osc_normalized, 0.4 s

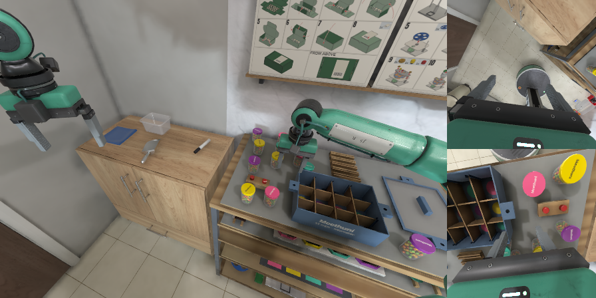R 551 -309 125, -1 -1 -100, 44 90 -1, 62. L 501 284 333, 0 0 -100, 0 -100 0, 110. Base. Camera 140 -12 577, 76 -10 -64, -14 -99 0

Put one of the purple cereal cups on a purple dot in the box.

[0.406, 0.376, -0.042, -0.006, -0.007, 0.049, -0.13, -0.002, 0.001, 0.001, 0.000, 0.000, 0.000, -1.00, 0.000, 0.000, 0.000]
